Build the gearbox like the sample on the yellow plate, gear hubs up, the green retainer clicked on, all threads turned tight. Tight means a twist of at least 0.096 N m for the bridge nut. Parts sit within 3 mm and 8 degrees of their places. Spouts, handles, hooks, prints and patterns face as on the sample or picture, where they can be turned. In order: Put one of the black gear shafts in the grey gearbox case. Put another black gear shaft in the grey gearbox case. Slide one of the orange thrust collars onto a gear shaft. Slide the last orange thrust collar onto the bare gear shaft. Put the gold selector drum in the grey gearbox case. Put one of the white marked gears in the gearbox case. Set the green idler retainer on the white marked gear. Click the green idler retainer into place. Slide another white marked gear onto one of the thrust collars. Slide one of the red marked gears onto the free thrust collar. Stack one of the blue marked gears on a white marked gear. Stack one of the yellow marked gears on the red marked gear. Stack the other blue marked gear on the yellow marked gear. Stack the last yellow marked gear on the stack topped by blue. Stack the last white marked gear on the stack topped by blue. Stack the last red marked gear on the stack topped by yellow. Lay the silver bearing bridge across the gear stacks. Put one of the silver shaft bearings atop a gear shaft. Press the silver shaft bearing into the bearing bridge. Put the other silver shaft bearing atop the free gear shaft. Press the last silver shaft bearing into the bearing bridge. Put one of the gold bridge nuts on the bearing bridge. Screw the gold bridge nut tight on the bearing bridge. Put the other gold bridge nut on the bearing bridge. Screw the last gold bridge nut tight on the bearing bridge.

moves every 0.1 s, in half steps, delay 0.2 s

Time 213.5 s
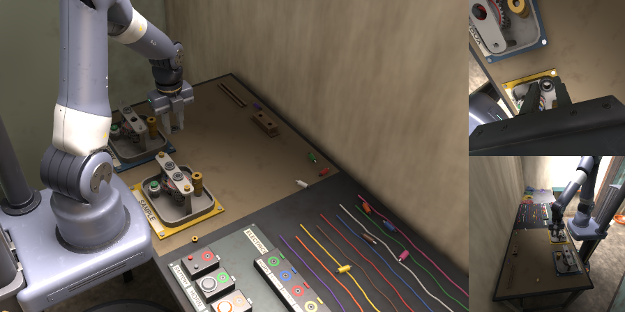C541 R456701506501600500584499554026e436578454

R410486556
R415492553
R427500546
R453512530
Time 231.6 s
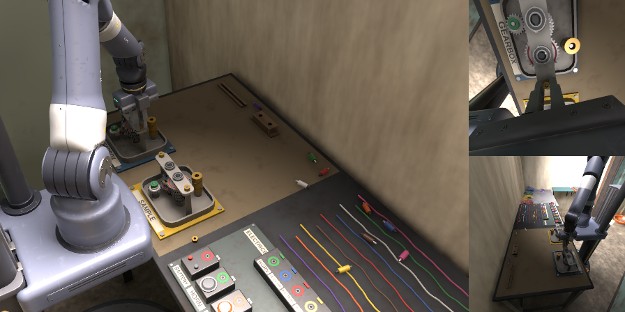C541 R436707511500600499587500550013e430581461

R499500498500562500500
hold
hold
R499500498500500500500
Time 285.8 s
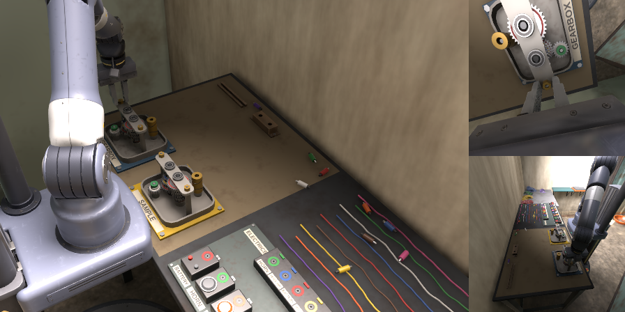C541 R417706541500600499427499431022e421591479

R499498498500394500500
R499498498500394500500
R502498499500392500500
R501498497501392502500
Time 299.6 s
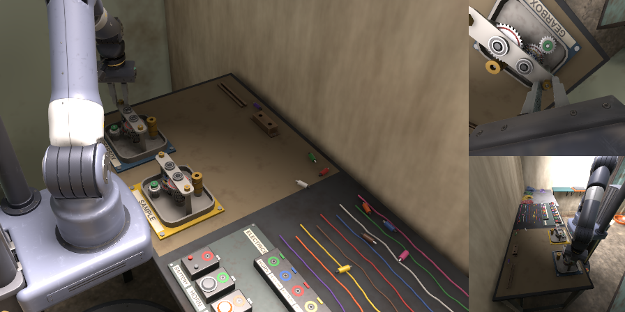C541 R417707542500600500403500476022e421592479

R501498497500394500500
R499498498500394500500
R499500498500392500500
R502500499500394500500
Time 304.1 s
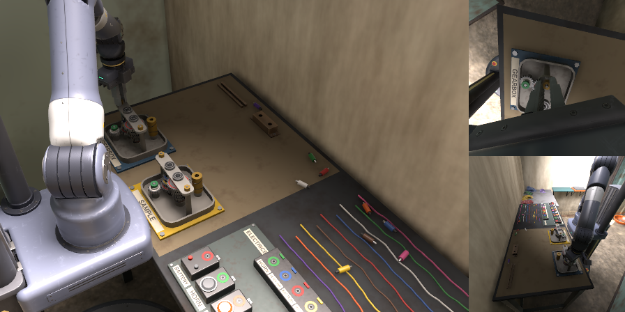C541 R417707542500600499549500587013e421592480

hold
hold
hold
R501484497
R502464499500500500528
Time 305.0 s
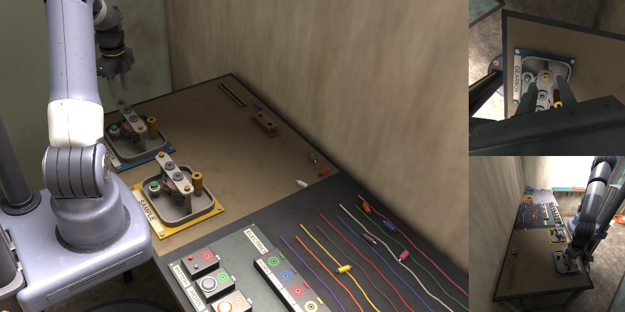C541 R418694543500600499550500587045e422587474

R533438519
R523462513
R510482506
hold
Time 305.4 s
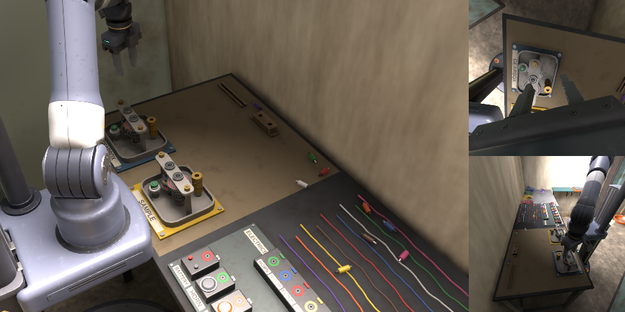C541 R425680547500600499550501587050e425586471

hold
hold
hold
hold
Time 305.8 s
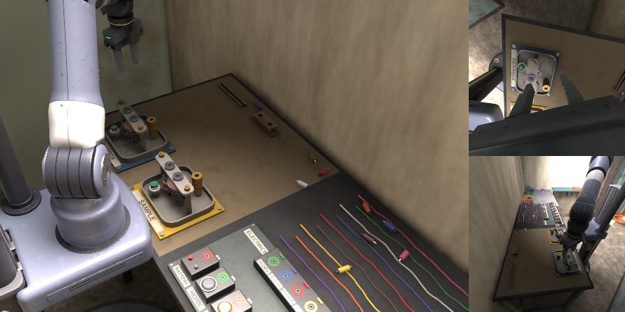C541 R425680547500600499550501587050e425586471

hold
R501498497
hold
hold
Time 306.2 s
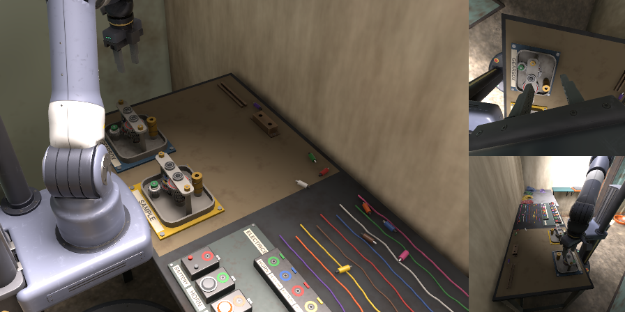C541 R425680547500600499550501587050e425586471

hold
hold
hold
hold
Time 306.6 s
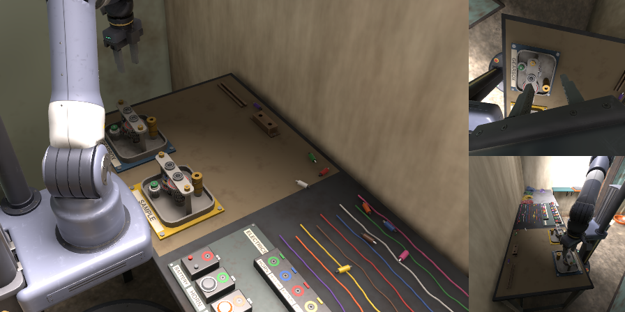C541 R425680547500600499550501587050e425586471

done
